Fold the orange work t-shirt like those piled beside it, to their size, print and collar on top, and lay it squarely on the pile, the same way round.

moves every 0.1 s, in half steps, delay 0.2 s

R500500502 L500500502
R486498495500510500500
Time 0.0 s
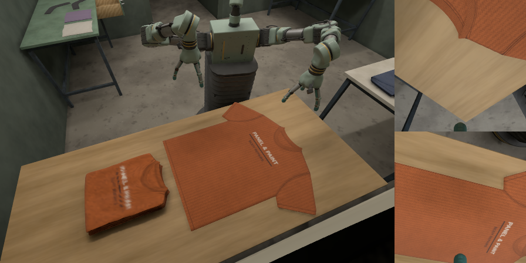C553 R489642442500600500599500511142t500418647i571541647m429541647e439613482 L620661421500600500401500489142t500582647i571459647m429459647e649613484

R463496483500524500500e492490516
R441494471500538500500e487488522
R430492466500546500500
R425492463498550500500
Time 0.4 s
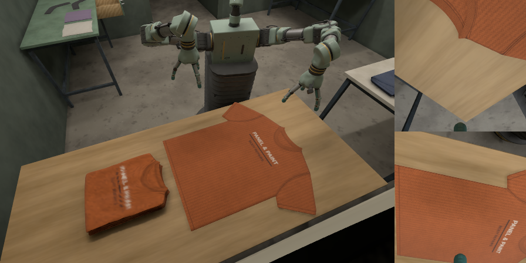C553 R486642441500600500600500505142t500418647i571541647m429541647e439613483 L620660421500600500401500489142t500582647i571459647m429459647e649613484

R425492463498550500500
R425492463498550500500
R425490463500550500500e500486510
R423490464500550500500e505484505
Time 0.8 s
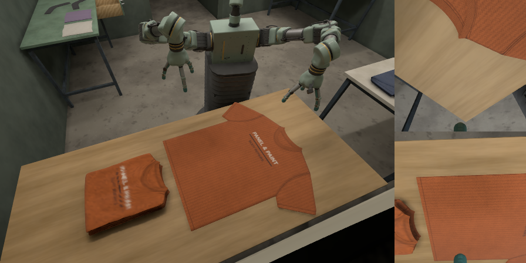C553 R475641435500600500598500478142t500418647i571541647m429541647e437611486 L620660421500600500401500489142t500582647i571459647m429459647e649613484

R423490464500550500500
R422492462499550502500
R424492461499550502500
R424490461499550502500
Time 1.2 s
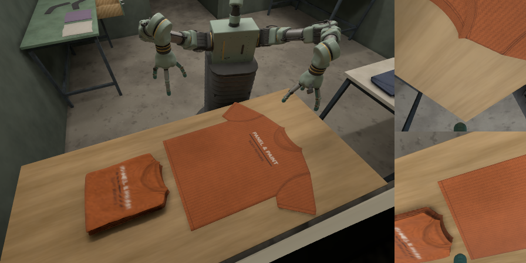C553 R463639429501600500588499453142t500418647i571541647m429541647e437609487 L620660421500600500401500489142t500582647i571459647m429459647e649613484

R425490463500550500500
R439492472500542500500
R461496483
hold
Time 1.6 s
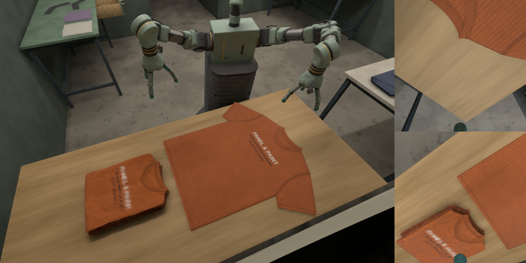C553 R451638422501600500572500431142t500418647i571541647m429541647e440608486 L620660421500600500401500489142t500582647i571459647m429459647e649613484

R494498500499504502500
hold
hold
hold
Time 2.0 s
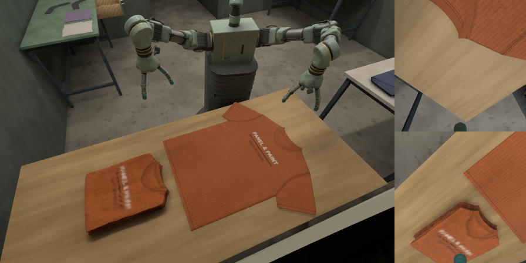C553 R447637420500600500566500425142t500418647i571541647m429541647e442607484 L620660421500600500401500489142t500582647i571459647m429459647e649613484

hold
hold
R503502503
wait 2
R501500504
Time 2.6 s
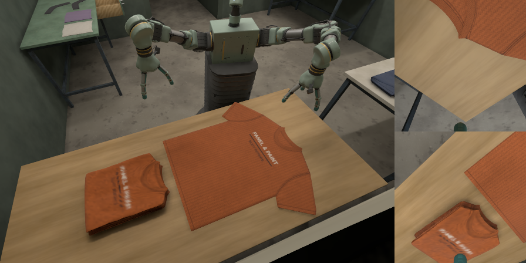C553 R447637420500600500566500425142t500418647i571541647m429541647e442607484 L620660421500600500401500489142t500582647i571459647m429459647e649613484

R501500504
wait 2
B500499500
B501493504
B503483509
B505472515
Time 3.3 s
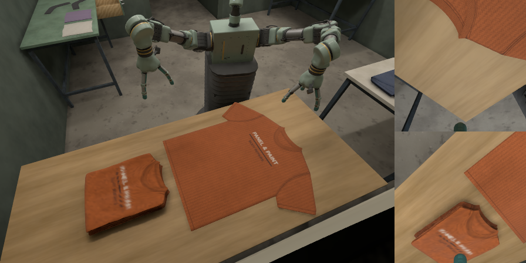C553 R447637421500600500566500425142t500418647i571541647m429541647e441607485 L620660421500600500401500489142t500582647i571459647m429459647e649613484

B507462520
B509453525
B510446529
B511442532
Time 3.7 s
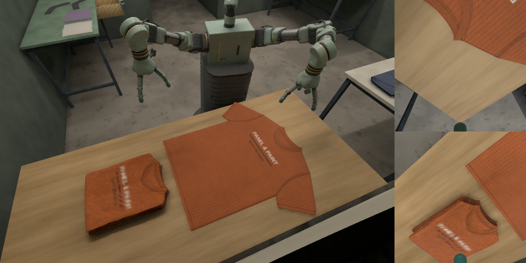C553 R443637413500600500569500428142t500418647i571541647m429541647e434607477 L616660421500600500401500485142t500582647i571459647m429459647e641613485

B512439533
B513438533
B512440532
L500502502 B511444530
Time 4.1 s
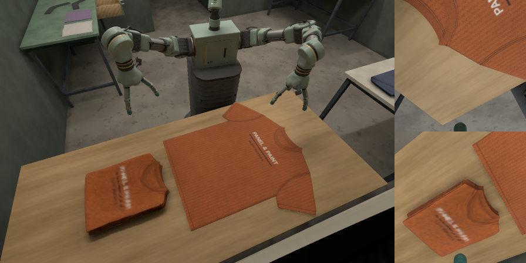C553 R432637396500600500576500435142t500418647i571541647m429541647e418607459 L604660420500600500403500476142t500582647i571459647m429459647e624613486

B509450527
B508458523
B506467518
B504477512
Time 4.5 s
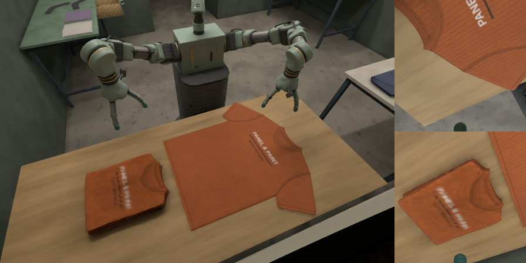C553 R424637378500600500581500442142t500418647i571541647m429541647e404607439 L592660417500600500406500467142t500582647i571459647m429459647e607613485

B502489506
hold
hold
hold
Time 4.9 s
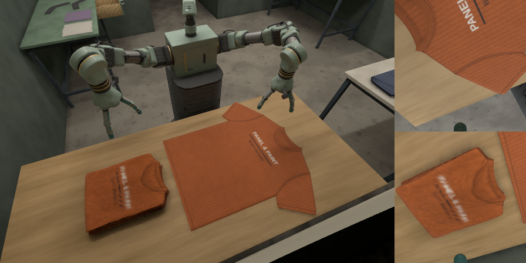C553 R421638370500600500583500445142t500418647i571541647m429541647e399607431 L588660415500600500407500463142t500582647i571459647m429459647e600613484

hold
R500510502500492500500t500502500i499499500m501499500 L499506502500496500500t500498500i498501500m502501500
R510514506500486500500t500510500i492495500m508495500 L502512508500490500500t500490500i491505500m509505500
R515522509500478500500t500512500i490494500m510494500 L505516511500486500500t500488500i490506500m510506500
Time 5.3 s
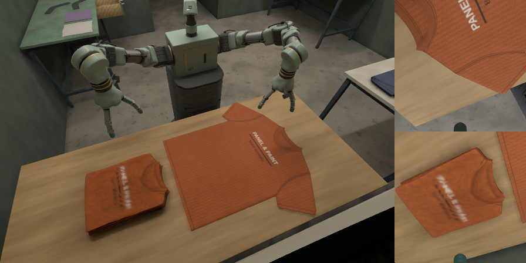C553 R421637371500600500583500445142t500418647i571541647m429541647e399607431 L589660416500600500407500463142t500582647i571459647m429459647e600613484

R516526508500474500500t500511500i491495500m509495500 L505520511500484500500t500489500i490506500m510506500
R516532508500470500500t500507499i491495499m509495499 L504522509500482500500t500493500i491505500m509505500
R518534508500468500500t500506500i491495500m509495500 L502524510500480500500t500494500i490506500m510506500
R520536507500466500500t500505500i491495500m509495500 L505524511500478500500t500495500i490506500m510506500
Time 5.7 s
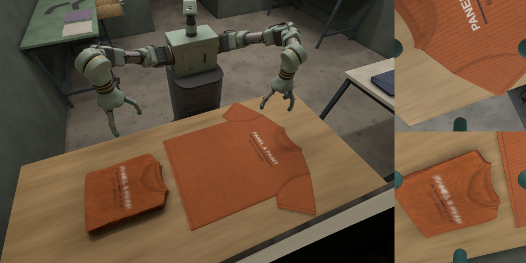C553 R423640371500600500588500453124t500430647i561535647m439535647e398609430 L589662417500600500409500458124t500570647i561465647m439465647e601615485

R521538509500464500500t500506500i490494500m510494500 L505526513500478500500t500494500i490506500m510505500
R521540509500462500500t500507500i490494500m510494500 L505528513500476500500t500493500i490506500m510506500
R523542509500460500500t500508500i490494500m510494500 L505528513498476500500t500492500i490506500m510506500
R523544509500458498500t500508500i490494500m510494500 L506530515498474500500t500492500i490506500m510506500
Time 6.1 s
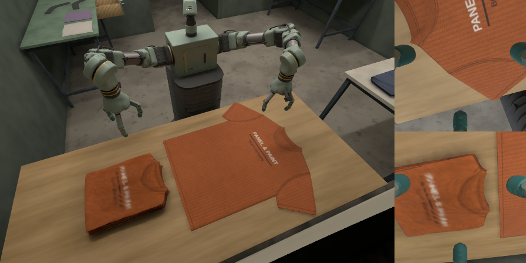C553 R426645372500600500595500470104t500437647i551529647m449529647e396612430 L590666418500600500415500448102t500563647i549472647m451472647e604617486

R525546510500456498500t500508500i490494500m510494500 L506532515500474500500t500492500i490506500m510506500
R525546510500456498500t500508500i490494500m510494500 L506534515500472500500t500491500i489506500m510506500
R527548510500454500500t500508500i489494500m511494500 L506534515500472500500t500491500i490506500m510506500
R528548512500452500500t500511500i495498500m505498500 L506534515500470500500t500489500i495503500m505503500
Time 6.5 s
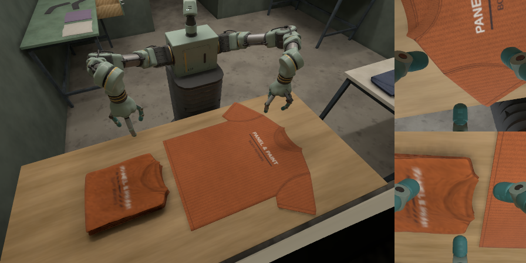C553 R430652373500600500600500492079t500447647i539522647m461522647e394616429 L590671420500600500423500437078t500553647i538478647m462478647e607620488

R528550512500452500500t500512500i495497500m505497500 L506536517500470500500t500488500i496502500m505503500
R528550512500450500500t500512500 L506536517500470500500t500488500
R528552512500450500500t500503499i494496498m506496498 L506536517500468500500t500496499i493504498m507504498
R528554512500448500500t500511496i482490493m518490493 L506536517500468500500t500488496i483510493m517510493
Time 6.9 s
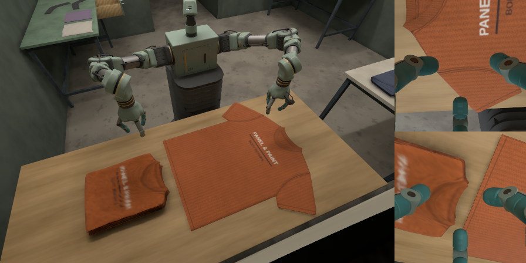C553 R434659374500600500598500517058t500459647i530518647m470517647e392620428 L591676422500600500434500425056t500541647i529483647m471483647e609624489

R530554511500448500500t500502499i497499499m503499499 L506536517500468500500t500497500i501500500m499500500
R530554511500448498500t500512497i490494496m510494496 L506538517500468500500i505497502
R530554511500448498500t500499502i509505503m491505503 L506538517500468500500
R530556511500448500500i508504503m492504503 L506538517500468500500m496497501
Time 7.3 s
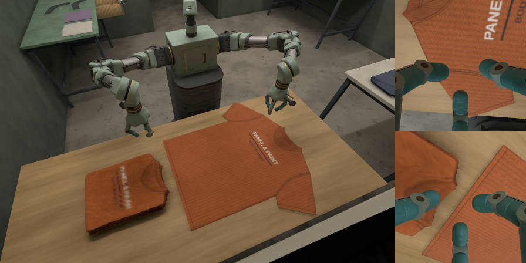C553 R438668376500600500590500544033t500469644i518511643m482511643e392624426 L593681424500600500448500415031t500529645i518490643m482490643e612627491

R530556511500448500500 L506538517500468500500
R529554509500448500500 L506538517500468500500
R530554511500448498500 L506538517500468500500
R530554511500448498500 L506538517498468500500
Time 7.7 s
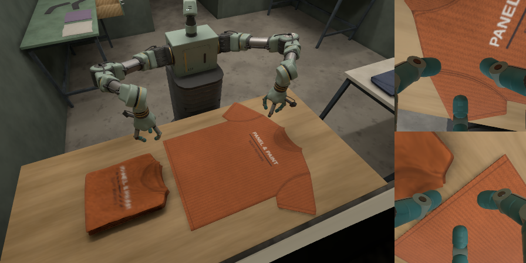C553 R443676377500600500574500567045t500469646i526515646m474515646e393628425 L593687427500600500463500407047t500532647i527484647m473484647e615632493

R530554511500448500500 L506536515498468500500
R527552510500450500500 L506536515500468500500
R527552510500450500500 L506536517500468500500
R527550510500452500500 L506536517500470500500
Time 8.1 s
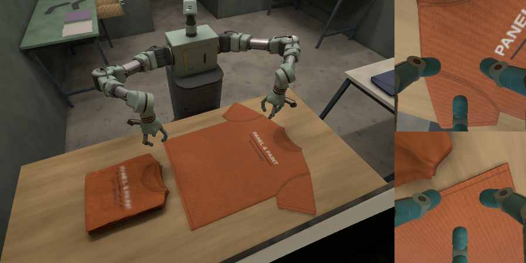C553 R448685378500600500552500585047t500469646i527515647m473515647e394632423 L594693429500600500480500402047t500532647i527484647m473484647e617636495

R528550512500452500500 L506536515500470500500
R528548512500454500500 L506534515500472500500
R525548510500454498500 L506534515500472500500
R525546508500456498500 L506532515500472500500
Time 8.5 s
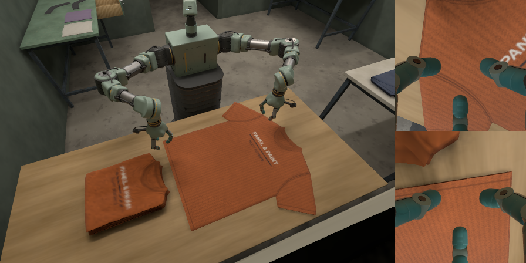C553 R452693379500600500528500596047t500469646i527515647m473515647e396635421 L596699431500600500497500400047t500532647i527484647m473484647e619640497

R523546509500456498500 L505530513500474500500
R523542509500458500500 L505530513500474500500
R521542509500460500500 L505528513500476500500
R520538507498464500500 L503528514500476500500
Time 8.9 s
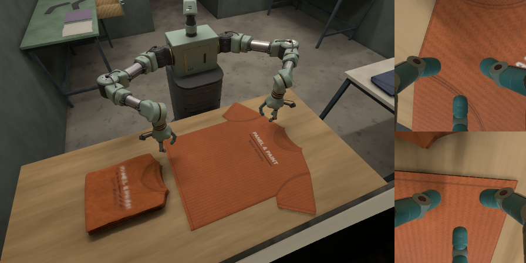C553 R456700381500600500503500600047t500469646i527515647m473515647e398638420 L597704433500600500512500401047t500532647i527484647m473484647e620643499

R518538508498466500500 L503524512500478498500
R518536508500468500500 L503524512500480498500
R518532506500468500500 L502522510500482500500
R516530506500472500500 L502520510500482500500
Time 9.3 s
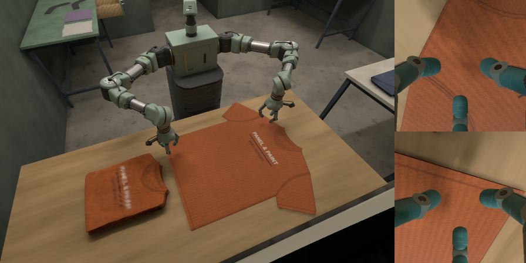C553 R459706382500600500483500599047t500469646i527515647m473515647e400641418 L597708435500600500525500403047t500532647i527484647m473484647e621646501

R514526507500476498500 L504518507498484500500
R508518506500482498500 L502514508
L501508506500494500500
hold
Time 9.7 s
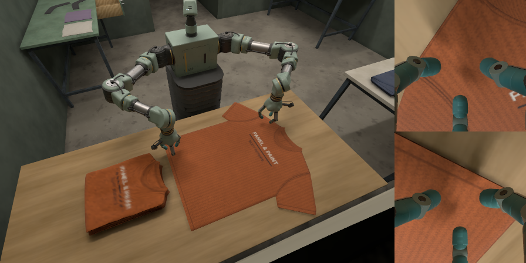C553 R462711382500600500467500594047t500469646i527515647m473515647e402643417 L598711436500600500534500406047t500532647i527484647m473484647e622648502

hold
hold
hold
hold
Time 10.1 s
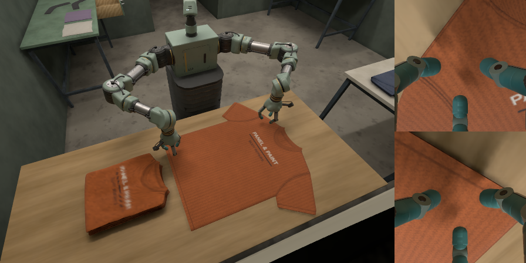C553 R463712383500600500463500593047t500469646i527515647m473515647e402643417 L598712436500600500537500407047t500532647i527484647m473484647e622649502

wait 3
R500508500 L499508502
R500516502 L499516502
R500526502 L500526502
R500530502499502502500 L500530502
R500528502 L500530502
R500526502 L500528502498500500500
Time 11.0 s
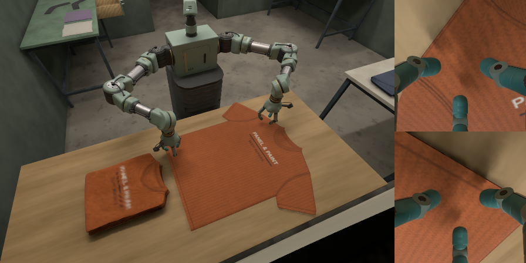C553 R463715383500600500463500593047t500469646i527515647m473515647e402645417 L598714436500600500537500407047t500532647i527484647m473484647e622650502

R500518502500500500500
hold
R500504502
L499502502
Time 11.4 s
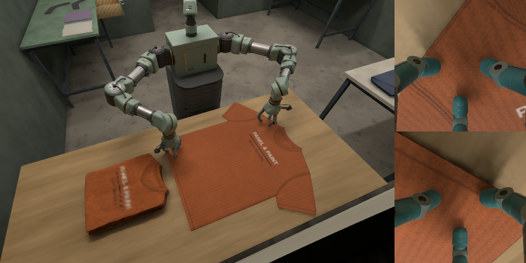C553 R463718383499600500464500593047t500469646i527515647m473515647e403647416 L598718436500600500537500407047t500532647i527484647m473484647e622653502

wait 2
R500502502 L500502502
R499504502 L500504502
R499508502 L500506502
R498510500
R498510500
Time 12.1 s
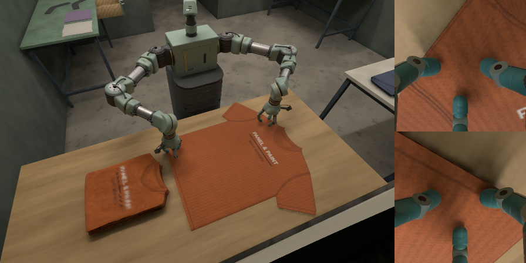C553 R463719383500600500463500593047t500469646i527515647m473515647e403647416 L598719437500600500537500407047t500532647i527484647m473484647e622653502

R500510500 L498504500
R500510502 L499506502
R500510502 L499508502
L499508502
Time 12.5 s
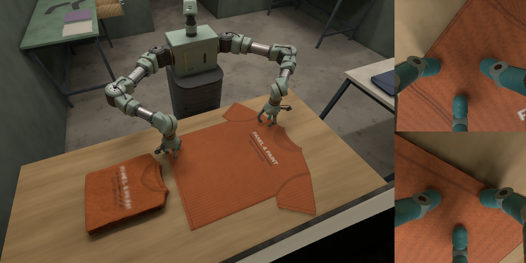C553 R463720383500600500464500593047t500469646i527515647m473515647e403648416 L598719437500600500537500407047t500532647i527484647m473484647e622653502

L500510500
L500508500
Rm499501500
Ri500501500
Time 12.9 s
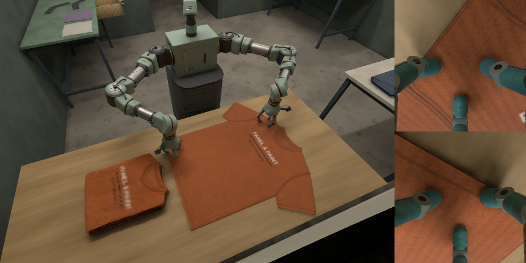C553 R463720383500600500464500593047t500469646i528516647m473516646e403648416 L598720437500600499537499407047t500532647i527484647m473484646e622654502

hold
Rt500499501
Ri499500500
hold
Rt500505500i496498500m503498500 Lt500495500i495503500m504503500
R501508504 L498506500
R503508503t500506500 L496508501t500494500
Rt500505500i497498501m503498501 L494508501t500494500i496503500m504502500
R503508503t500505500i497498501m503498501 L494506501t500494500i496503500m504502500
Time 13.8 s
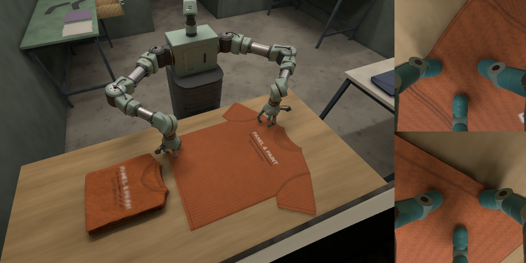C553 R463720383500600500464500593043t500472647i525515646m474515646e403648416 L598720436500600499537499407041t500528647i525486647m475485646e622654502

R503508505t500505500i496498500m503498500 L494508500t500494500i496502500m504502500
Rt500505500i495497500m504497500 Lt500494500i496502500m504503500
R503508503t500505500m504497500 L494508500t500494500i496502500m504503500
R503508503t500505500i496498500m504497500 Lt500494500i496502500m504503500
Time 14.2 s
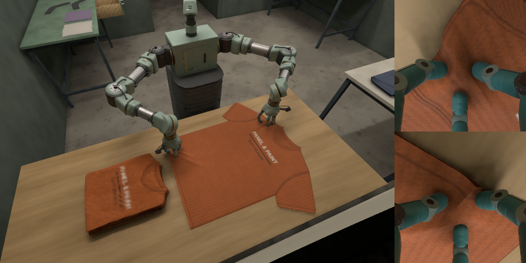C553 R464720383500600500464500593034t500477647i522513647m477514647e403648416 L598720436500600499537499407031t500522647i520489647m478487646e622654502

R503508505t500505500i496498500m504497500 L494508501t500494500i496502500m504503500
R503508505t500505500i496498500m504497500 Lt500494500i496502500m504503500
R503508505t500505500i496498500m504497500 L494506501t500494500i496502500m504503500
R503508503t500505500i496498500m504497500 Lt500494500i495502500m504503500
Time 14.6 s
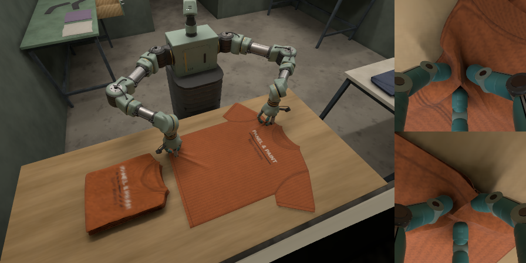C553 R464720383500600500463500593024t500483647i518510646m481512646e404648416 L597720436500600499537499407021t500515647i516491647m482489647e622654501

R503508503t500505500i496498500m504497500 L494508501t500494499i495503500m505503500
R503508503t500505500i496498500m504497500 Lt500493499i495503499
R503510503t500505500i496498500m504497500 L494508501t500493499i494503499m505504499
Rt500505500i496498500m504497500 L496508501t500498499i498501499m506504499
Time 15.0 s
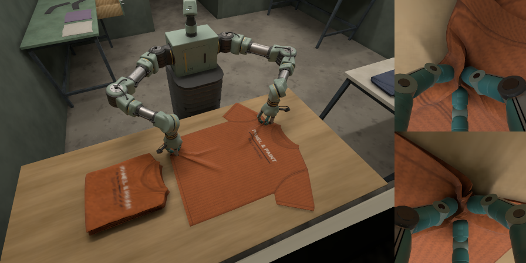C553 R465720383500600500463500593014t500489647i514508646m485509647e404648415 L596720436500600499537499407012t500510647i513492647m485491647e621654501

R501508504t500506500i496498500m504497500
Rt500504500i495497500m505497500 Lt500492496i492506496m507505496
Rt500501499m505496499 Lt500481490i478513486m520513486
R499510502t500502499i498498499m502498499 Lt500472481i467519473m531519474
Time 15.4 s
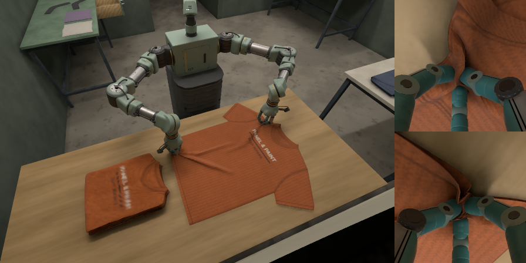C553 R466720384500600499463500593007t500493648i511507647m488508647e405648415 L595720435500600499537499407009t500508648i513492648m488492648e621654501

Rt500515492i484490490m516490490 Lt500470478i465521468m533520470
R498508500t500526484i472484478m528483478 L499506502m532520471
Rt500532477i465479467m536479468
Li467522469
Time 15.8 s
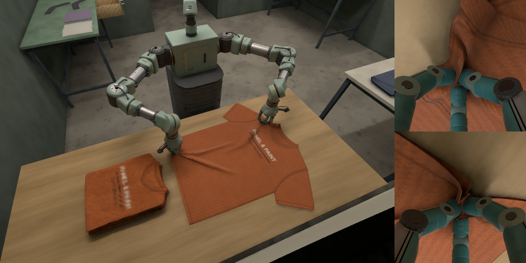C553 R466720384500600500463500593004t500494647i510507647m489507647e405648415 L596720435500600499537499407004t500506647i509492646m491492646e621654500

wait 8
R497496503 L500494502
R497486503 L500484502
R496472501 L500470500502500500500
R498460500 L501458498
R500452498 L501450498
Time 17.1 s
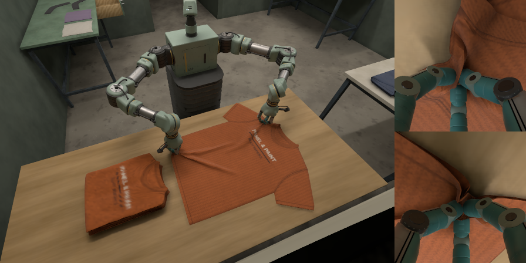C553 R466719384500600500463500593002t500495647i508507647m490507647e405648415 L596719435500600500537500407004t500506647i509492646m491492646e621654500

R501448498 L501448498
R501448496 L503446495498500500500
R503446495498500499500m534479469 L502446493
R502448493495500497500 L504446491496500499500
